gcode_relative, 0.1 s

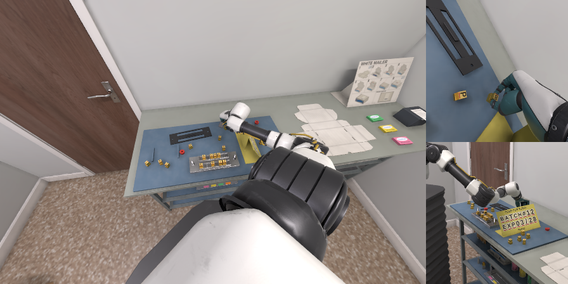R 405 -545 913, -2 -17 -99, 98 -17 1, 2, tips 15 35 124, 15 61 125, 7 44 67, -10 40 59, -21 40 53. Base. Head -46 53. Camera 42 -60 1548, 42 -43 -80, -72 -70 0

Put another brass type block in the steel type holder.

G91 G1 X-0.5 Y15.7 Z7.8 A-0.1 B0.0 C6.6 S0.0
